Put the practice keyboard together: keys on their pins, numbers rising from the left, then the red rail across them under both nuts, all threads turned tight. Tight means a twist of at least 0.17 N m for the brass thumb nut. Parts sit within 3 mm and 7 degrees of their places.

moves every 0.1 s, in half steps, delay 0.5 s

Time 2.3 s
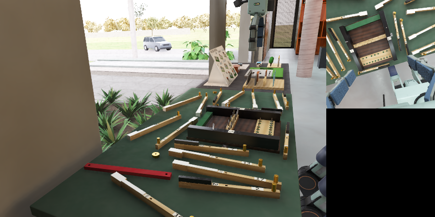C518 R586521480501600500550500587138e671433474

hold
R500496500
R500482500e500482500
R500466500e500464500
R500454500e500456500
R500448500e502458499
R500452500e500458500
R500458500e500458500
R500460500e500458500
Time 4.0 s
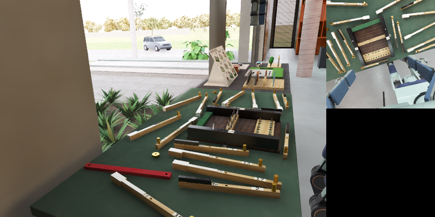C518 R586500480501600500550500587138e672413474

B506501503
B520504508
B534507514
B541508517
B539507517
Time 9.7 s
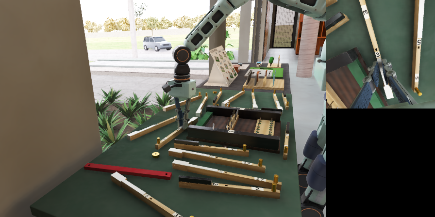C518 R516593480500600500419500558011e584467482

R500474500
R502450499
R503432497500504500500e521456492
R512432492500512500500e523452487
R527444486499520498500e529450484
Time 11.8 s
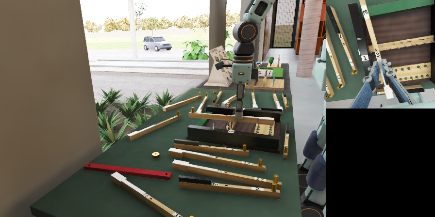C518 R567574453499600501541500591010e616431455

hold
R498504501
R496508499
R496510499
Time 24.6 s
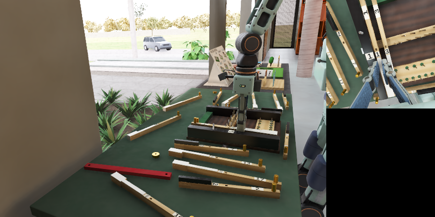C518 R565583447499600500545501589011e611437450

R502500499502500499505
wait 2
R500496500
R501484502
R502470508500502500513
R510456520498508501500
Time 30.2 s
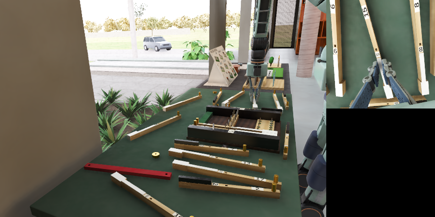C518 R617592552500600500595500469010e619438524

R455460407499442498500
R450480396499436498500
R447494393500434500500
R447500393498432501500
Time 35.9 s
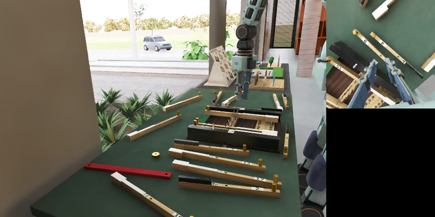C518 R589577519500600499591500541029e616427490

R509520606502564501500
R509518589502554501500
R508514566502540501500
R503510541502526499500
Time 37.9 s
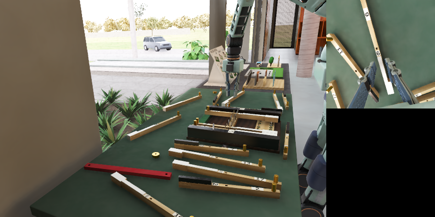C518 R593591571501600500578500437029e601451517

R500500500500500500471
hold
hold
hold
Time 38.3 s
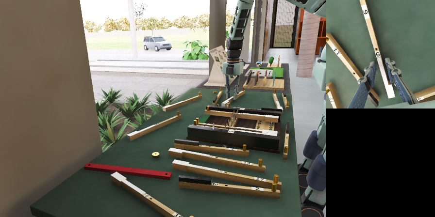C518 R593593571500600500578500437029e601452518

hold
hold
hold
hold
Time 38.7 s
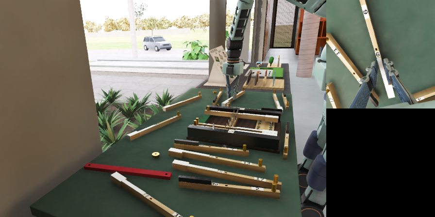C518 R593593571500600500578500437014e601452518

R500488500
R499472498
R500446494500498500500
R498426486500492500500
R494416464500484500500
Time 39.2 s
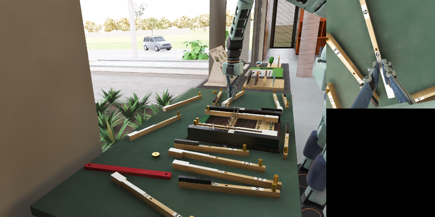C518 R593593571500600500578500437010e601452518

R490418443499474498500
R485438419499462498500e530444429
R482460401499454498500e528452432
R481482389499448498500e529462440
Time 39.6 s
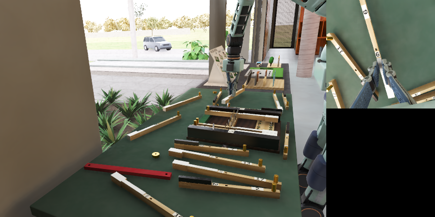C518 R593584570500600500578500438010e604445513

R479494383498446499500e526470447
R477500384498446501500
R477500384498446501500
R479500381499444498500
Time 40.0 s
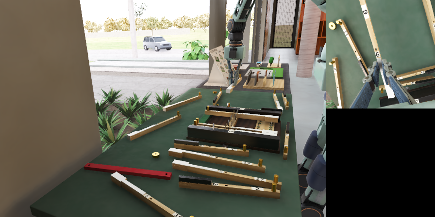C518 R590570558500600501589501454010e610434502

R479500383499446498500
R477500384498446501500
R479500383498446501500
R479500383498446501500
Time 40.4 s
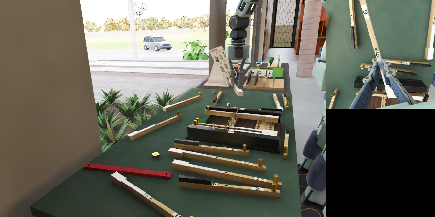C518 R586567533500600501600500492010e616427489

R479500381498446501500
R479500381500446500500
R480500387500448500500
R482506399498454501500
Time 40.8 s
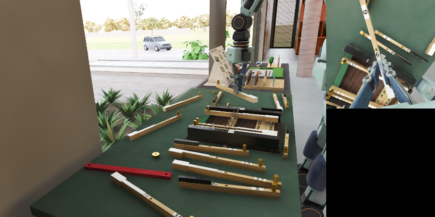C518 R580567504500600501592500539010e621423476

R485516419498462501500
R487532441498472501500
R493542462498484501500
R497538482498492501500
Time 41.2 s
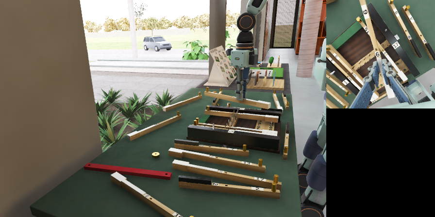C518 R576567478500600501568499573010e623423467

R499526496
R500514500
hold
hold
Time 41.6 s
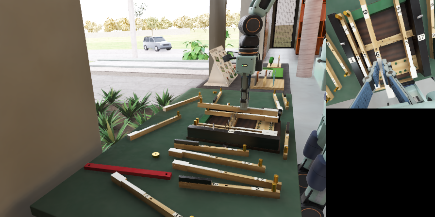C518 R573571463500600501548499588010e619426462

hold
R501500502
R501500504
R501502504
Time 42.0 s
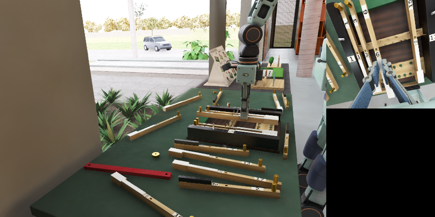C518 R573577461500600500545500589010e615430461

R501504502
R501508502
R500510500
R498510501
R498510501
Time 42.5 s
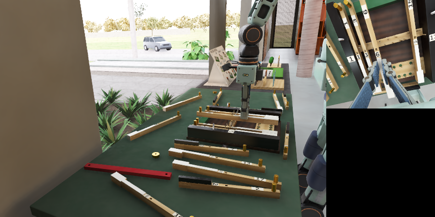C518 R573577461500600500545500589010e615430461

R500510500
R502510499
R502510499
R500510500
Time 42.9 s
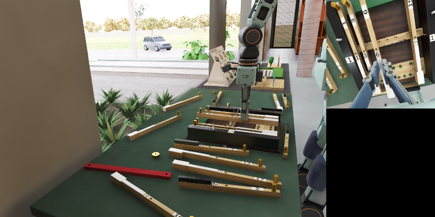C518 R573579461500600500545500589010e613431462

R500510500
R500512500
R501512502
R501510502
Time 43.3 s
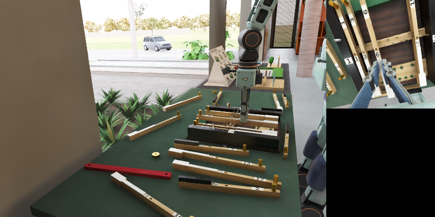C518 R573581461500600500545500589010e611432461

R500508500
R500506500
hold
hold
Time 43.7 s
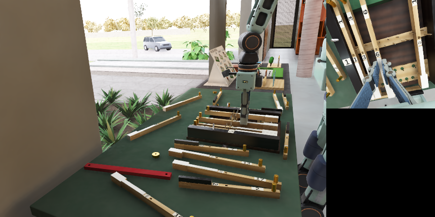C518 R573584461500600500545500589010e610434461

hold
R500500500500500500510
R500500500500500500505
hold
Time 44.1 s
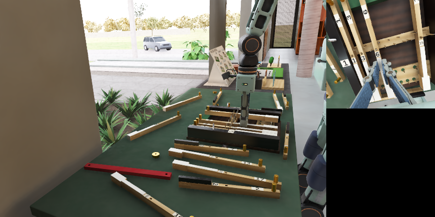C518 R573585461500600500545500589010e608435461

hold
R500492500
R500480500
R498462507500502500513
R492440517500508500500e543466498
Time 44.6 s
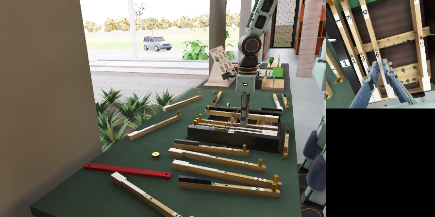C518 R573586461500600500545500589016e608435461

R484432532500518500500e543466504
R475442551500528500500
R461464575501540498500
R450484593501550498500
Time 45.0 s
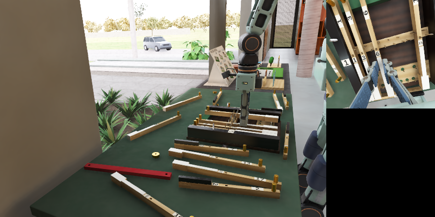C518 R573584461500600500545500589016e610434461

R447498600500554500500
R445502607501558502500
R445502607501558502500
R445502605500558500500
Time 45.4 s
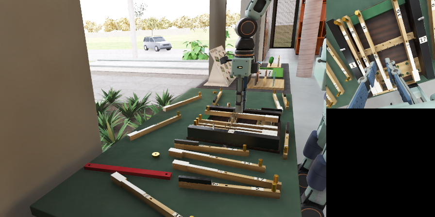C518 R568569470500600500559500580029e617427465

R445506607500558500500
R445512607502558501500
R445518607502558501500
R447524605501558502500
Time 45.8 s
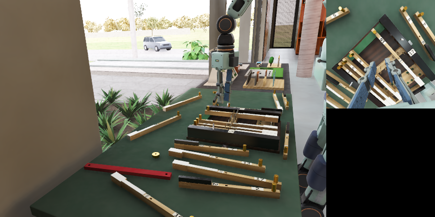C518 R558569490500600500584500554029e611431470

R445530607501558502500
R445534605501558502500
R445534605501558502500
R446532603501556502500
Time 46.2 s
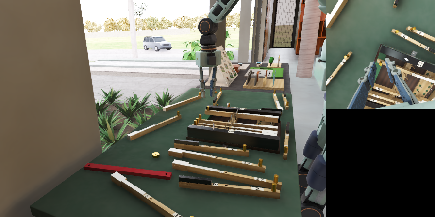C518 R546570514501600500599499512029e600441477

R450526593501550504500
R458520580501544504500
R469514559501532502500
R479510537502520501500
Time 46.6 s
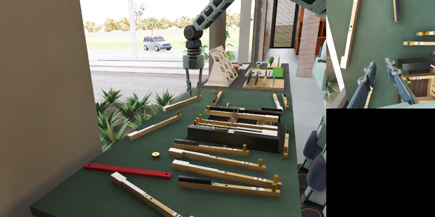C518 R533577540501600499593499462029e586463492

R487506520502512501500
hold
R499500502501500502500
hold
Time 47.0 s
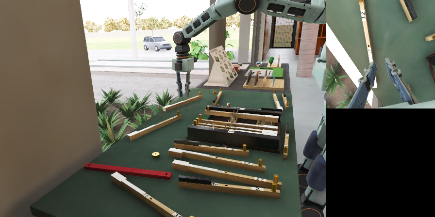C518 R524582557501600499575499434029e583477504

hold
R499504498
R499510498
R498520499
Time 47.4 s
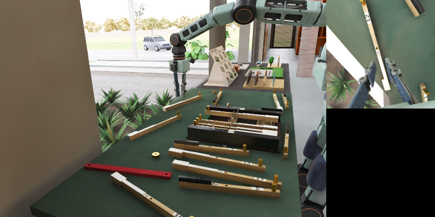C518 R521584563501600500568499426029e583484509

R496526499500498500500
R498530499
R500530500
R500522500
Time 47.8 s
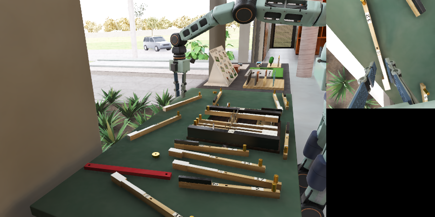C518 R521584563500600500568500426029e583484509

R500514500
hold
R500502500
R500500500500500500471
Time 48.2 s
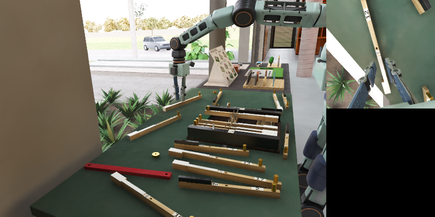C518 R520590562500600500568500427029e583489510

hold
hold
hold
hold
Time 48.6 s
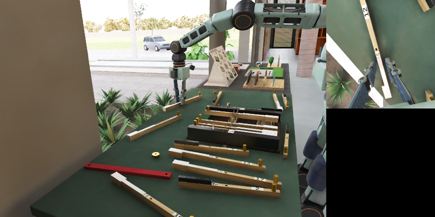C518 R520593562500600500568500427029e583490510

hold
hold
hold
R506488490500494500500
